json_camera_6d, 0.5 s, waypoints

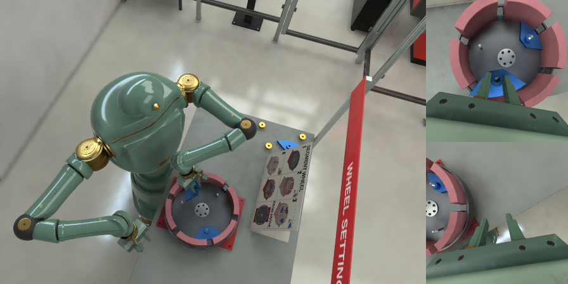R -283 418 1200, 24 61 75, -58 71 -39, 39. L -78 206 1325, 22 62 75, -64 67 -37, 26. Base. Camera 2307, 6 -44 -90
{"right": {"position": [-0.283, 0.418, 1.200], "rotation": [0.777, 0.341, -0.528, -0.580, 0.714, -0.392], "gripper": 0.039}, "left": {"position": [-0.078, 0.206, 1.325], "rotation": [0.735, 0.401, -0.547, -0.642, 0.671, -0.371], "gripper": 0.026}, "base": [0.000, 0.000, 0.000]}

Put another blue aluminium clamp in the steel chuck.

{"right": {"position": [-0.283, 0.418, 1.200], "rotation": [0.777, 0.341, -0.529, -0.579, 0.715, -0.391], "gripper": 0.039}, "left": {"position": [-0.142, 0.249, 1.320], "rotation": [0.739, 0.398, -0.543, -0.638, 0.673, -0.375], "gripper": 0.015}, "base": [0.000, 0.000, -0.001]}
